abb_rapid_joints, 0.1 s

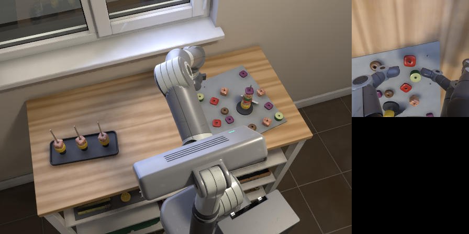R joints -2 50 -34 94 21 55 -46, 607 -223 906, 0 1 -100, 96 -28 0, 48, tips 0 -37 158, 30 125 157, 0 34 160, -30 124 158. Torso joints 815. Base. Camera -228 314 2266, 48 -26 -84, -48 -88 0
MoveAbsJ [-1.6,49.8,-33.5,93.8,20.9,55.3,-45.6], vmax, fine, tool0;
g_MoveTo 47.5;
Set_thumb [0.0,-36.6,158.2];
Set_index [30.3,124.5,156.8];
Set_middle [0.0,34.2,160.1];
Set_ring [-30.3,123.8,157.9];
Set_torso [815.4];
Set_base [0.0,0.0,0.0];

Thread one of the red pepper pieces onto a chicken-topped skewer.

MoveAbsJ [-1.8,49.8,-33.6,94.0,20.9,55.1,-45.4], vmax, fine, tool0;
g_MoveTo 48.5;
Set_thumb [0.0,-36.8,157.5];
Set_index [30.3,124.8,156.5];
Set_middle [0.0,34.2,159.6];
Set_ring [-30.3,124.4,157.1];
Set_base [0.0,0.1,0.0];
